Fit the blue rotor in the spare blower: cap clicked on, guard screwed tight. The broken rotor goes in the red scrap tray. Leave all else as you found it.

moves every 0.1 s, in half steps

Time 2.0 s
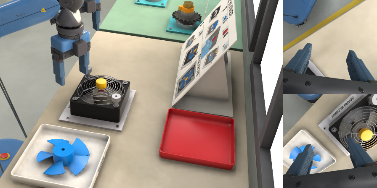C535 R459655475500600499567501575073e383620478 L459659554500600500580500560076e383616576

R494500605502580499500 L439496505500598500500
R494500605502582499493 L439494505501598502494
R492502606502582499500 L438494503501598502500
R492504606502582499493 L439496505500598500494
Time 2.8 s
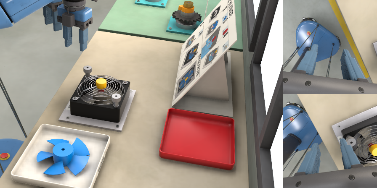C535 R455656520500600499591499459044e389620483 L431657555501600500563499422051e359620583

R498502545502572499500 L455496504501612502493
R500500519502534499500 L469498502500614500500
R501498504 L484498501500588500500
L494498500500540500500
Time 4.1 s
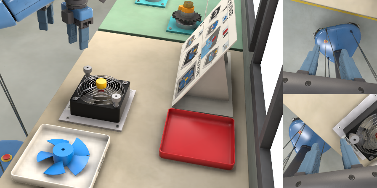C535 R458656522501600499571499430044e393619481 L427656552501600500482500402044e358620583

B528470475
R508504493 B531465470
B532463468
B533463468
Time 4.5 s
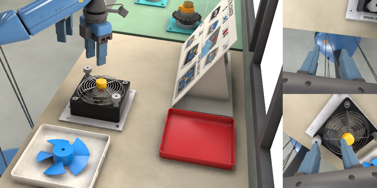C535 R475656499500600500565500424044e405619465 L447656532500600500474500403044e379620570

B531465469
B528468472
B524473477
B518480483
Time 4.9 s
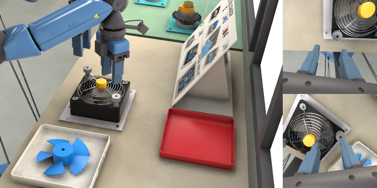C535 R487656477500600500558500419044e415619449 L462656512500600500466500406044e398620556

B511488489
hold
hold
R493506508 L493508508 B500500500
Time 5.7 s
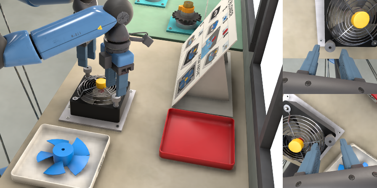C535 R489662473500600500557499418044e416620445 L465662509500600500465500406044e400620554

R498532501 L497534502
R498522504 L497524502
R497516502 L499516503
hold
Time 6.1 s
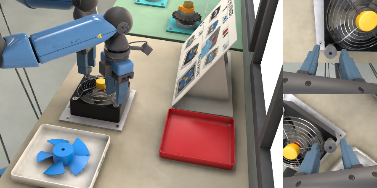C535 R489669473500600499558499418044e415620445 L465669509500600500465500406044e399620554

hold
R502500499 L501500497
hold
hold
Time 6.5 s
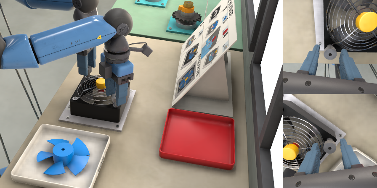C535 R490669473500600500558499418044e415620444 L465670509500600500465500406044e399620554

R503502501 L502500499
R504502500500500500460 L502500496500500500460
R503502501500500500460 L502500496500500500460
R502500499500500500460 L501500497500500500460
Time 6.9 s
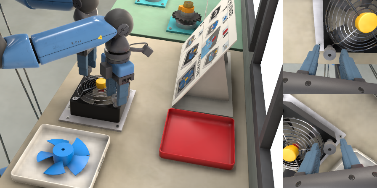C535 R490670473500600500558499418044e416620445 L465670509500600500465500406043e400620554

L500500500500500500460
R500500500500500500462 L500500500500500500472
R499500498
R499500498500492500500 L499500498500492500500
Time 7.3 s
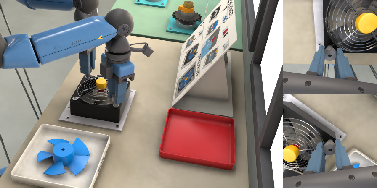C535 R490670473500600500558500418024e416620445 L466670509500600500465500406024e400620554

R499500498500452500500 L499500498500450500500
R499500498500408500500 L499500498500406500500
R499500498500388500500 L499500498500388500500
R501500497500384500500 L499500498500384500500
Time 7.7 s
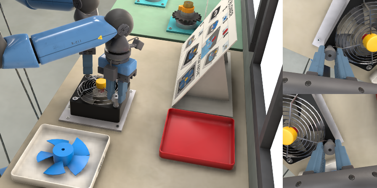C535 R490670473500600500593500464024e416620445 L466670509500600500523500403024e400620554

R501500497500384500500 L499500498500384500500
R501500497500386500500 L499500498500384500500
R501500497500384500500 L499500498500384500500
R502500496500384500500 L499500498499384498500
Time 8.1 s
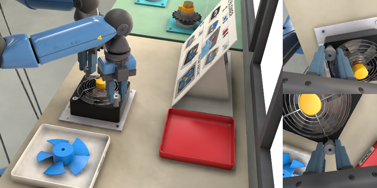C535 R490670473500600500586500551024e415620445 L466670509500600501590500457024e400620554

R503500498500386500500 L501500497499384498500
R503500498500386500500 L501500497500384500500
R503500498500384500500 L501500497500384500500
R503500498500384500500 L501500497499384498500
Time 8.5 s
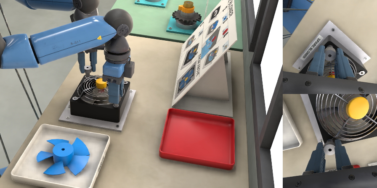C535 R490670473500600500515500599024e415620445 L465670509500600501590500543024e400620554

R503500498500384500500 L501500497499384498500
R504500500500386500500 L501500497499384498500
R504500500499386498500 L501500497500384500500
R503500501499384498500 L501500497500384500500
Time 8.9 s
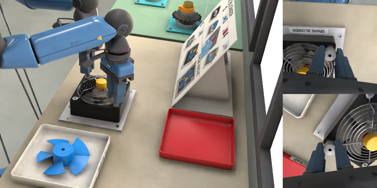C535 R490670473500600500433500574024e415620445 L465670509500600501522499597024e400620554

R503500501500384500500 L501500497499384498500
R503500501500384500500 L501500497499384498500
R503500501500384500500 L501500497497384499500
R503500501500386500500 L502500499497384499500
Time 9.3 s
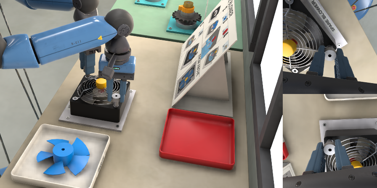C535 R490670473500600500400500493024e416620445 L465670509500600500438500578024e400620554

R501500502500386500500 L502500499500384500500
R501500502500384500500 L502500499500386500500
R501502502500384500500 L502500499499386498500
R500502500500386500500 L502500499499384498500
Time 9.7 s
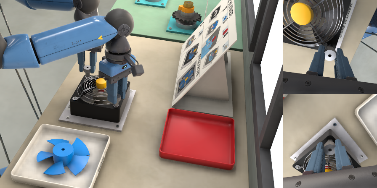C535 R490670473500600500442500418024e416620445 L465670509500600500400500501024e400620554

R500502500500386500500 L500500500499384498500
R500502500500392500500 L500500500499394498500
R500502500500434500500 L500500500500434500500
R500502500500478500500 L499502498500478500500
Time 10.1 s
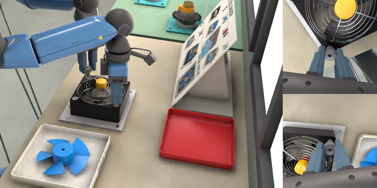C535 R490670473500600500511500401024e416620445 L466670509500600500424500434024e400620554

L499502498500496500500
hold
R500502500500502500511 L499502498500500500511
hold
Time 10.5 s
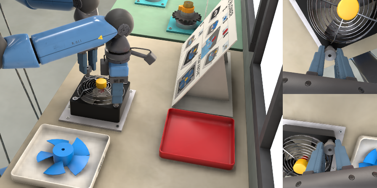C535 R490670473500600500513500401024e416620445 L466670509500600500426500433024e400620554

hold
hold
R499500498500508500500 L500498500500510500500
R499498498500550500500 L500498500500552500500
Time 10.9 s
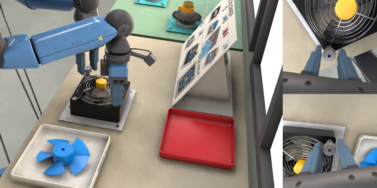C535 R490670473500600500510500400035e416620445 L465670508500600500424500435035e400620554

R500498500500594500500 L500500500500594500500
R500500500500612500500 L500500500500612500500
R500500500500616500500 L500500500500614500500
R500500500500616500500 L500500500500616500500
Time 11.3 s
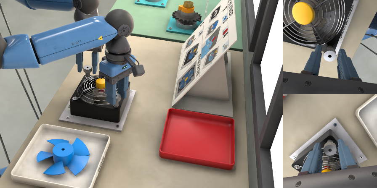C535 R490670473500600500427500431035e416620445 L466670508500600500402500520035e400620554

R500500500500616500500 L500500500500616500500
R498500501500616500500 L500498500500616500500
R498498501500616500500 L500498500500616500500
R500498500500614500500 L500500500500616500500
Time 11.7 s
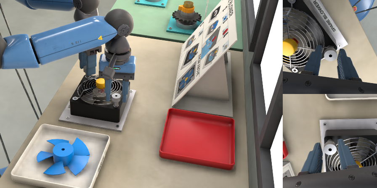C535 R490670473500600500401500514035e416620445 L466670508500600500455500589035e400620554

R500500500500616500500 L500500500500616500500
R500500500500616500500 L500500500500616500500
R500500500500616500500 L500500500500616500500
R500500500500616500500 L498500501502616499500
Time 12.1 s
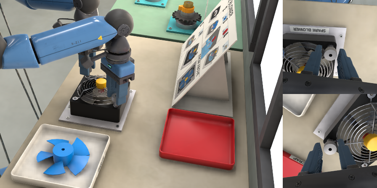C535 R490670473500600500449500586035e416620445 L466670509500600500542500591035e400620554

R500500500500616500500 L498500501502616499500
R500500500500616500500 L500500500500614500500
R500500500500616500500 L500500500500614500500
R500498500500614500500 L500498500500616500500
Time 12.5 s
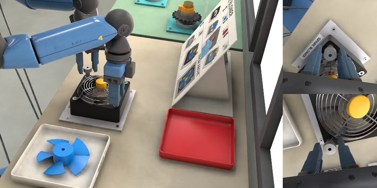C535 R490670473500600500536500593035e416620445 L465670509500600500597500524035e400620554

R500498500502614499500 L500498500500616500500
R500500500502616499500 L500500500500616500500
R500500500500616500500 L500500500502616499500
R500500500500616500500 L500500500502616499500
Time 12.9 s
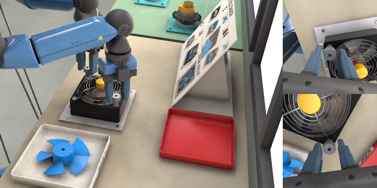C535 R490670473500600500591500541035e416620445 L465670509500600500586500449035e400620554

R500500500500608500465 L500500500500606500465
R500500500500566500500 L500500500500566500500
R500500500500522500500
hold
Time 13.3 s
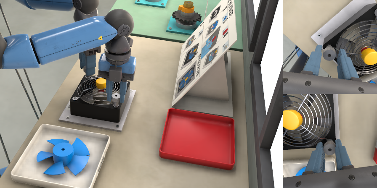C535 R490670473500600500600500490025e416620445 L465670509500600500549500413031e400620554

L500500500500500500500
hold
R502498499500492500500 L502500499500492500500
R502498499500450500500 L502500499500450500500
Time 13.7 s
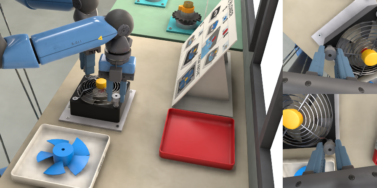C535 R490670473500600500600500498025e416620445 L465670509500600500556500417025e400620554

R502498499500406500500 L502500499500406500500
R502498499500386500500 L502500499500388500500
R502498499500382500500 L502500499500384500500
R502498499500384500500 L500500500499384498500
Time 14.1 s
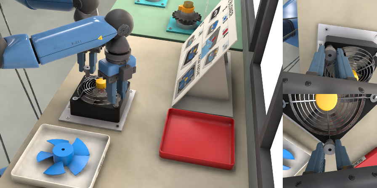C535 R490670473500600500567500574025e416620445 L465670509500600500599500488025e400620554

R502498499500382500500 L500500500499384498500
R502500499500382500500 L500500500500384500500
R502500499500382500500 L500500500500384500500
R502500499500382500500 L500500500500384500500
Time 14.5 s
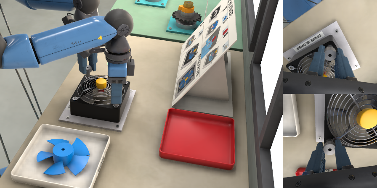C535 R490670473500600500484500599025e416620445 L466670509500600500571500570025e400620554

R502500499500384500500 L499500498499384498500
R502500499500384500500 L499500498499384498500
R502500499500382500500 L499500498500386500500
R502500499500382500500 L499500498500384500500
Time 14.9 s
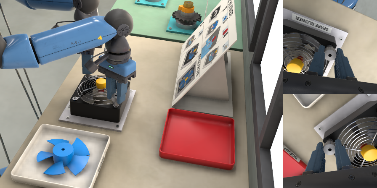C535 R490670473500600500413500549025e415620445 L466670509500600500490500600025e400620554

R502500499500384500500 L499500498500384500500
R502500499500382500500 L499500498498384501500
R502500499500382500500 L499500498500384500500
R502500499500382500500 L499500498500384500500
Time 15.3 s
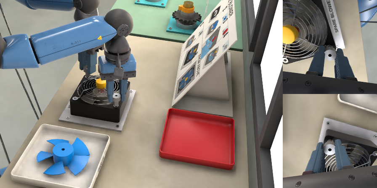C535 R490670473500600500407500463025e415620445 L466670509500600501416500554025e400620554

R502500499500382500500 L498500497499386498500
R502500499500382500500 L500500496499384498500
R502500499500384500500 L500500496497384499500
R502500499500384500500 L501500497497384499500
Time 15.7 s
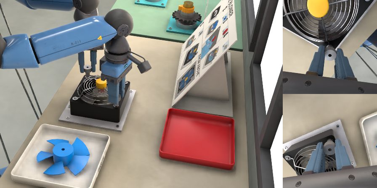C535 R490670473500600500470500405025e415620445 L465670509500600500405500469025e400620554

R502500499500390500500 L501500497499392498500
R502500499500432500500 L501500497500434500500
R502500499500476500500 L501500497500478500500
hold
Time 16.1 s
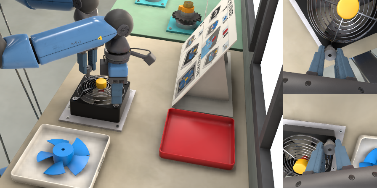C535 R490670473500600500511500401025e415620445 L465670509500600500426500433025e400620554

hold
R502500499499500498510 L501500497500502500510
hold
hold
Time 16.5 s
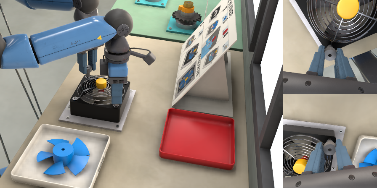C535 R490670473501600500512500401034e415620445 L465670509500600500425500433025e400620554

hold
hold
hold
R498500501500508500500 L500500500500508500500
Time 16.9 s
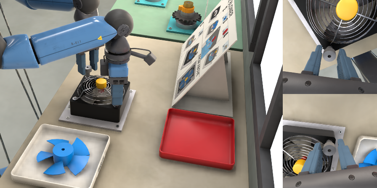C535 R490670473501600500511500401035e415620445 L466670509500600500425500434035e400620554

R498500501500550500500 L500500500500550500500
R500500500500594500500 L500500500500594500500
R500500500501612502500 L500500500500612500500
R500500500501616502500 L500500500500614500500
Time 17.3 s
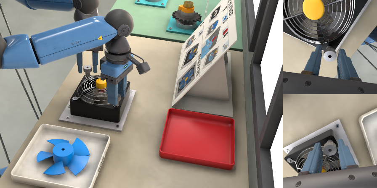C535 R490670473500600500444500417035e416620445 L466670509500600500400500499035e400620554

R500498500500616500500 L500498500500616500500
R500498500500616500500 L500498500500616500500
R500500500500614500500 L498500501500614500500
R500500500500616500500 L498500501500616500500
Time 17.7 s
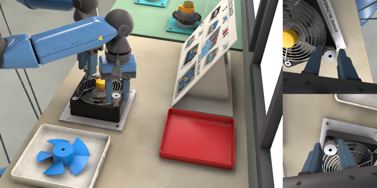C535 R490670473500600500402500481035e416620445 L465670509501600500428500569035e400620554

R500500500500616500500 L500500500500616500500
R500500500500616500500 L502500499501616502500
R500500500500616500500 L500500500501616502500
R500500500500616500500 L500500500500616500500
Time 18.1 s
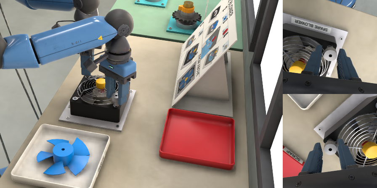C535 R490670473500600500432500573035e416620445 L466670509500600500521500598035e400620554

R500500500500616500500 L500500500500616500500
R498498501500616500500 L500498500500616500500
R498498501500614500500 L500498500500616500500
R500500500500614500500 L500500500500616500500
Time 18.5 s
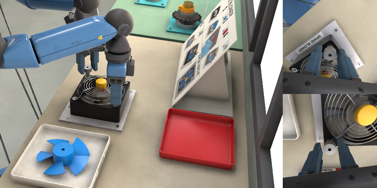C535 R490670473500600500514500599035e416620445 L466670509500600500589500545035e400620554

R500500500502616499500 L500500500500614500500
R500500500502616499500 L500500500500614500500
R499500498500616500500 L500500500500616500500
R500500500500616500500 L498500501500616500500
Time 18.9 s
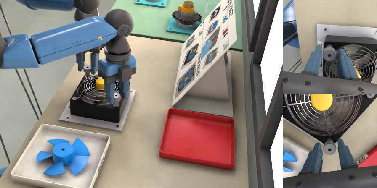C535 R490670473500600500586500551035e416620445 L466670509500600500591500458035e400620554

R500498500500616500500 L498500501500616500500
R500498500500608500465 L500500500499608498465
R500500500500566500500 L500498500499566498500
R500500500500522500500 L500498500502522499500
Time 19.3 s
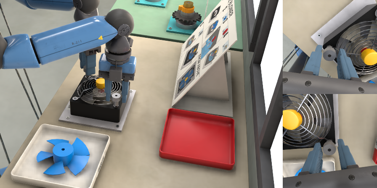C535 R490670473500600500600500491035e416620445 L466670509500600500550500413035e400620554

hold
hold
hold
R502500499502490499500 L501500497498492501500
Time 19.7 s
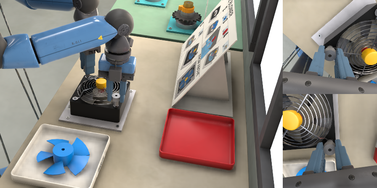C535 R490670473500600500600500491024e416620445 L465670509500600500549500413025e400620554

R502500499502450499500 L501500497498450501500
R502500499500406500500 L501500497500406500500
R502500499499388498500 L501500497500386500500
R502500499499386498500 L501500497500384500500
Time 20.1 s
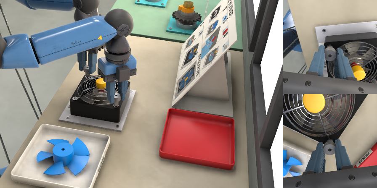C535 R490670473500600500582500557024e416620445 L465670509500600500594500465025e400620554

R502500499500384500500 L501500497499384498500
R502500499500384500500 L501500497499382498500
R502500499500384500500 L501500497500382500500
R502500499500384500500 L501500497500384500500
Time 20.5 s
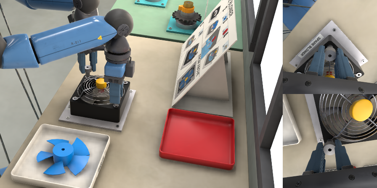C535 R490670473500600500506500600024e415620445 L465670509500600500586500552025e400620554

R502500499500384500500 L501500497500384500500
R502500499500384500500 L501500497500382500500
R502500499500384500500 L501500497500382500500
R502500499500384500500 L501500497500382500500
